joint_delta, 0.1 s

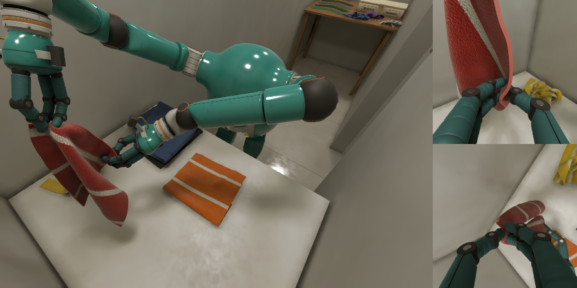R joints 148 59 -76 55 -82 92 5, 670 -194 1232, 52 17 -84, -74 -40 -54, 0, tips 0 -8 146, 12 7 146, -12 8 146. L joints 147 39 -105 99 -147 34 6, 613 -175 1062, 70 -64 -33, -69 -72 -7, 0, tips 0 6 146, 12 -5 147, -12 -3 147. Torso joints 366. Base. Camera 778 203 1490, -59 -26 -76, -43 90 2

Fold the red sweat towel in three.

R500508496527493498536500t500529482i500479489m500479489 L543510463506568481435500t500470480i500524486m500523487
